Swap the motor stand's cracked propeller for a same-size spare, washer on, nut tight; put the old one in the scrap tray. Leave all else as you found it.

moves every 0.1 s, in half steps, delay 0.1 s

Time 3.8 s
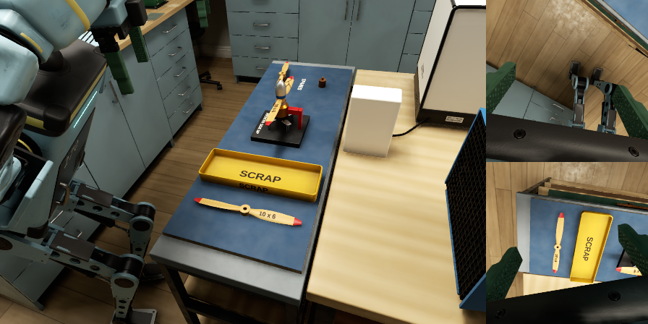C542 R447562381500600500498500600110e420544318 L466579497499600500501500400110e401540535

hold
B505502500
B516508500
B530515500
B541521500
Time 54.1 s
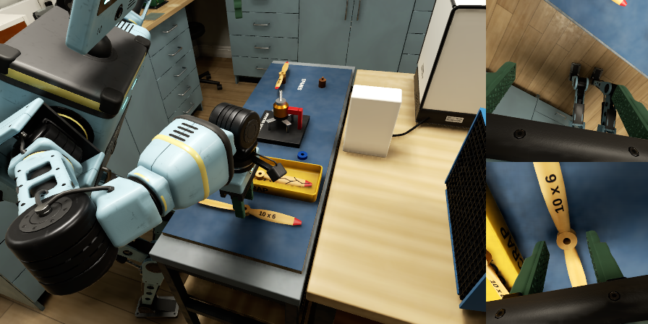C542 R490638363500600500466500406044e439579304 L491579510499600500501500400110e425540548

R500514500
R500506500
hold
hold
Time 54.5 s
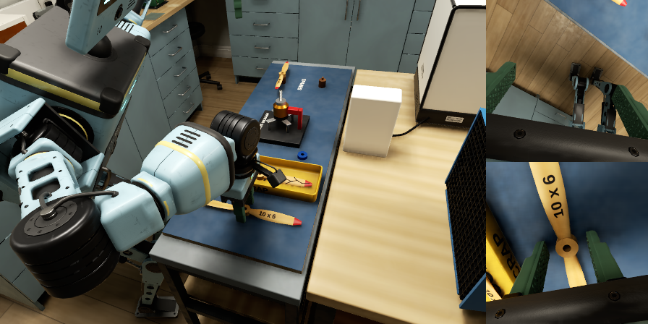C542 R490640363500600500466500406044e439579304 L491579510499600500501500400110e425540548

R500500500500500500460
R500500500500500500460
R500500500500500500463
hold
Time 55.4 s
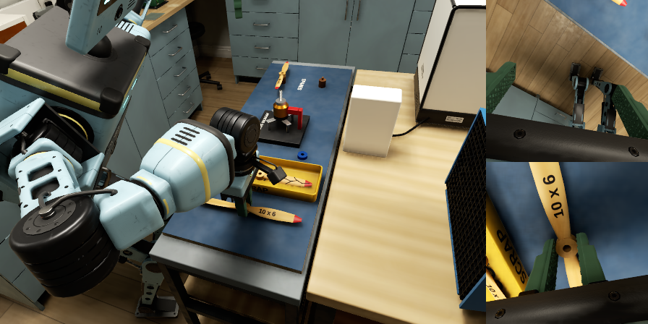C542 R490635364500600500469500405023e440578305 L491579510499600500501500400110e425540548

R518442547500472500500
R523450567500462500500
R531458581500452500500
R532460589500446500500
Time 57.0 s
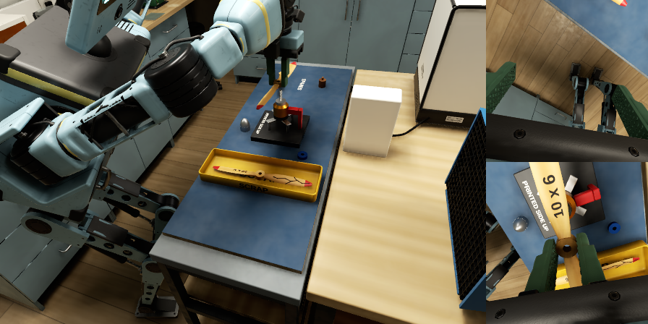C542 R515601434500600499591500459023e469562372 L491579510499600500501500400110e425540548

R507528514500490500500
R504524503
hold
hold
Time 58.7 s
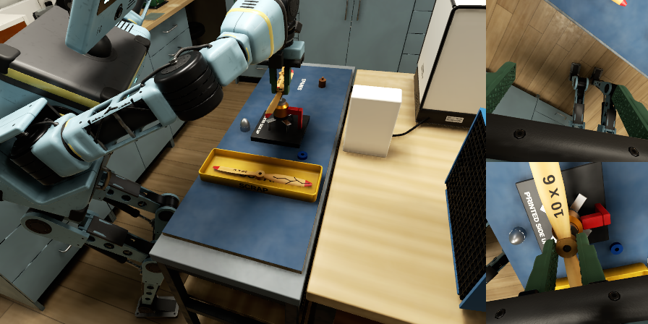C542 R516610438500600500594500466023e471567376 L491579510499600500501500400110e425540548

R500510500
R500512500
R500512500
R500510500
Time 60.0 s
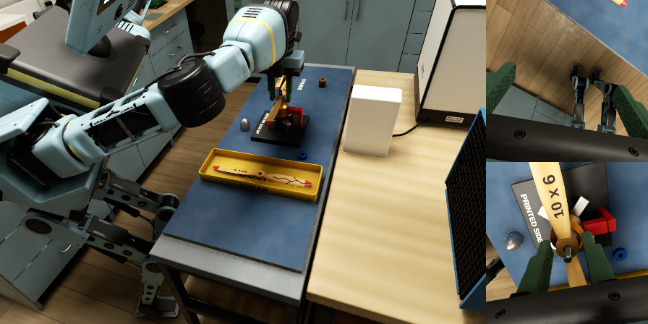C542 R516615438500600500594500466041e472570375 L491579510499600500501500400110e425540548

R500488500
R500468500
R502452495
R503450485
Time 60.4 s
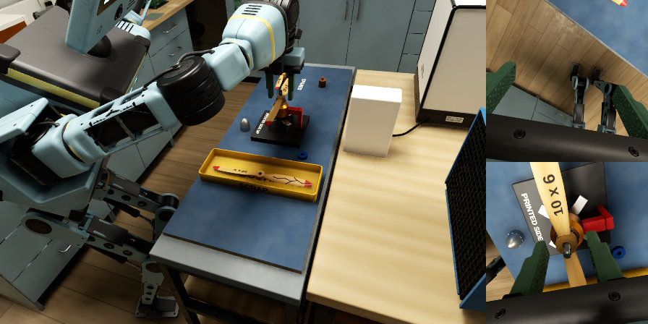C542 R516612438500600500594500466044e471568375 L491579510499600500501500400110e425540548

R511466469
R519492450
R525514431
R529526417
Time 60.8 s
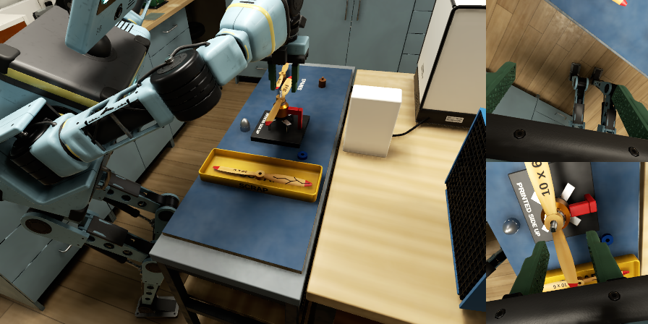C542 R519605431500600500594500466044e470566372 L491579510499600500501500400110e425540548

R530528415
R528526420
R524534433e497514454
R516548453
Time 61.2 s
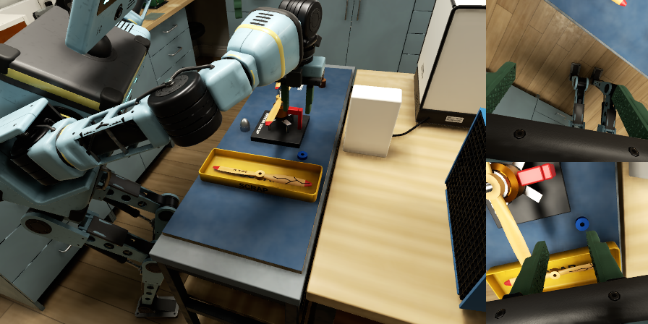C542 R525611413500600500594500466044e471570359 L491579510499600500501500400110e425540548

R510560475
R503572489
R501570497
R501552502
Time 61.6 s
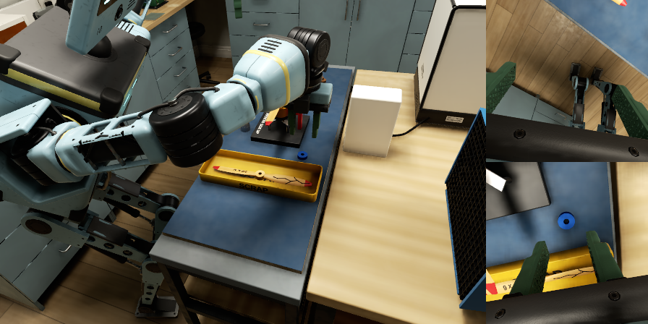C542 R527626406500600500594500466044e472577352 L491579510499600500501500400110e425540548

R501532502
hold
hold
hold
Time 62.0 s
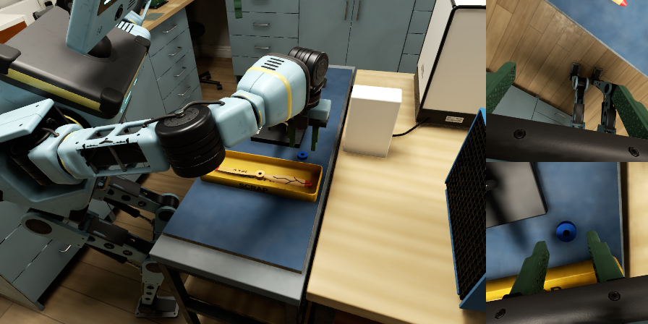C542 R528632406500600500594500466044e472579352 L491579510499600500501500400110e425540548

hold
R500516500
R500534500
R500538500
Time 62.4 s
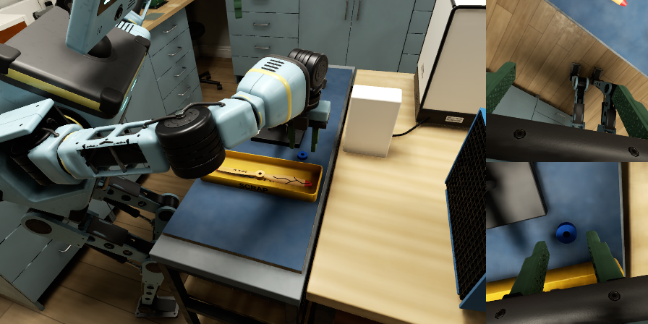C542 R527634406500600500594500466044e472580352 L491579510499600500501500400110e425540548

R500532500
R500522500
R500514500
R500506500
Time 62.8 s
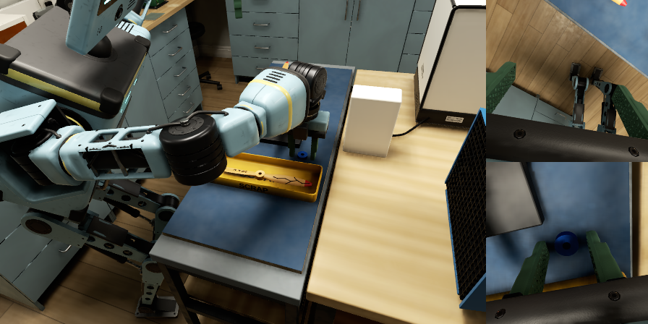C542 R528641406500600500594500466044e473583351 L491579510499600500501500400110e425540548

hold
R500502500500500500460
R500502500500500500460
R500502500500500500463
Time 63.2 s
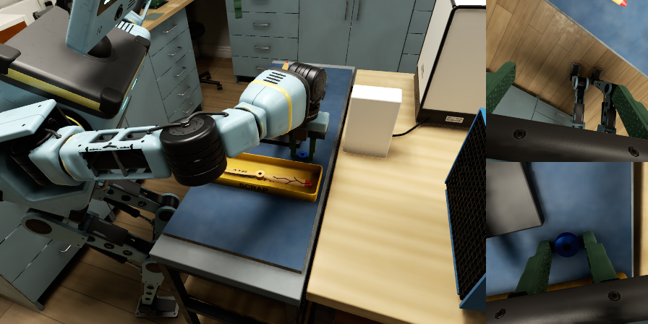C542 R527641406500600500594500466024e473584351 L491579510499600500501500400110e425540548

hold
hold
hold
R501478497
R500452500
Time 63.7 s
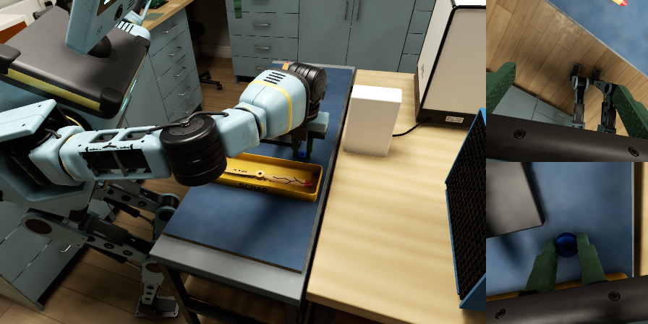C542 R527640406500600500594500466023e473584351 L491579510499600500501500400110e425540548

R498426505
R494412514
R489408531e493448531
R484412547
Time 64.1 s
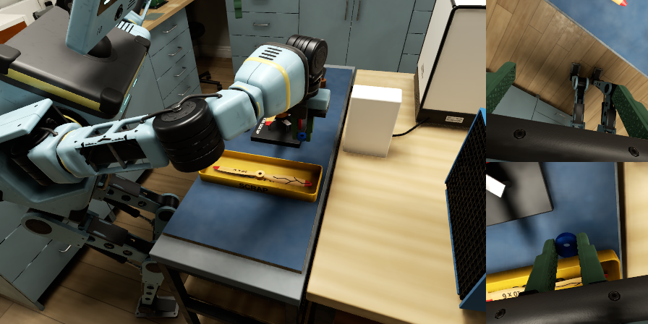C542 R526623408500600500594500466023e472577353 L491579510499600500501500400110e425540548

R478424561
R472436573
R472444580
R473450579
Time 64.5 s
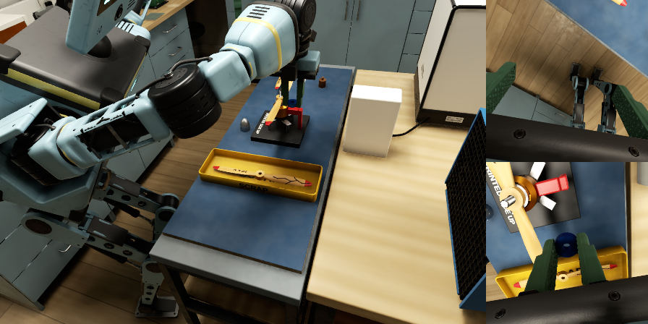C542 R521607422500600500594500466023e471567364 L491579510499600500501500400110e425540548

R477466568
R481484555
R488510533
R496528513
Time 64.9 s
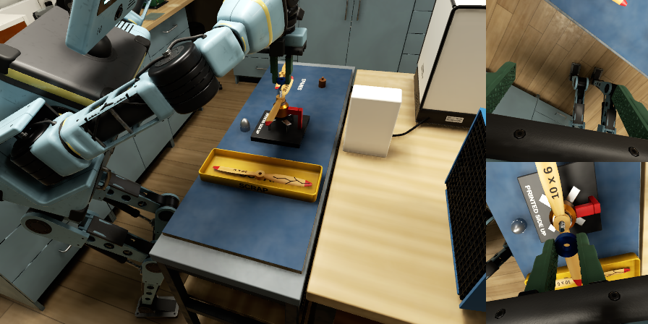C542 R516601436500600500594500466023e469564377 L491579510499600500501500400110e425540548

R499522503
hold
R500500500
hold
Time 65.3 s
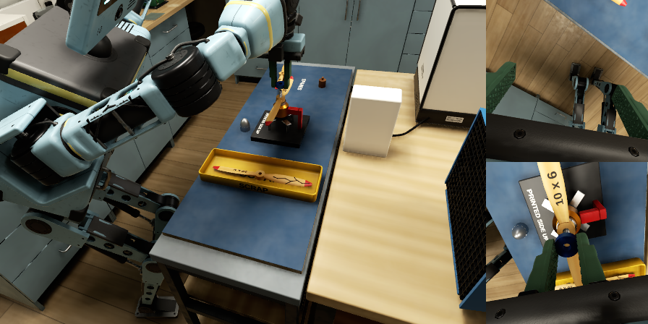C542 R516605437500600500594500466023e470565377 L491579510499600500501500400110e425540548

hold
R500504500
R501506502
R501508502
R498510501
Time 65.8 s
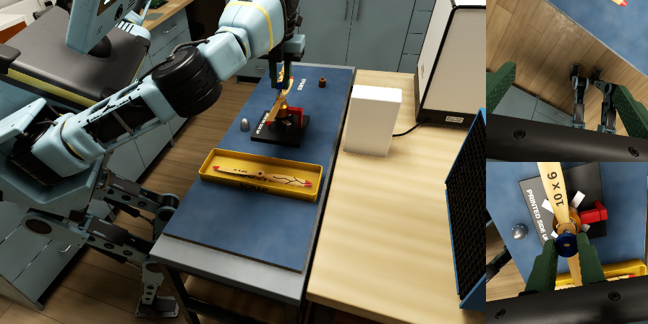C542 R516606437500600500594500466023e470566377 L491579510499600500501500400110e425540548

R500512500
R500510500
R500510500
R500512500
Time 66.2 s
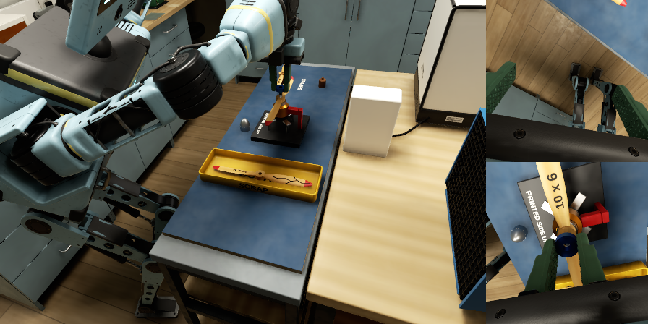C542 R516608437500600500594500466023e470567376 L491579510499600500501500400110e425540548

R500512500
R500510500
R500510500
R500510500
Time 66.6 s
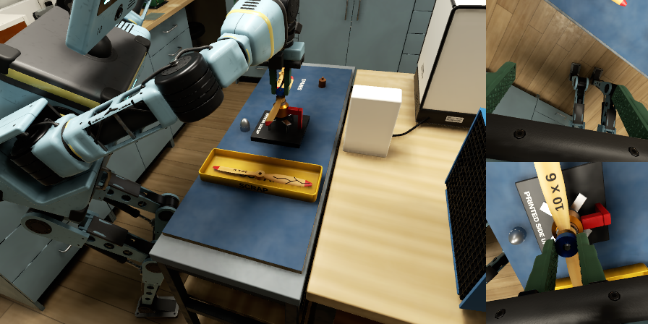C542 R516610437500600500594500466023e471568376 L491579510499600500501500400110e425540548

R500510500
R500510500
hold
R500502500
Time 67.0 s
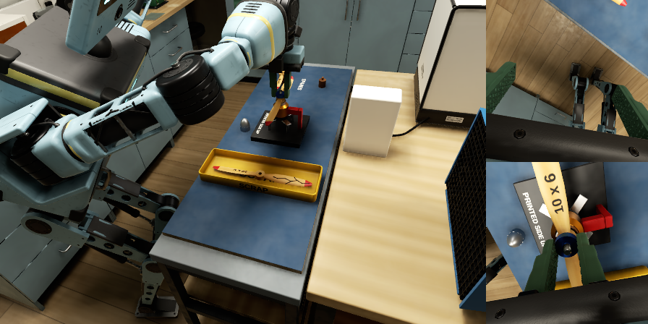C542 R516613437500600500594500466023e471569375 L491579510499600500501500400110e425540548

hold
hold
R500502500500500500521
hold
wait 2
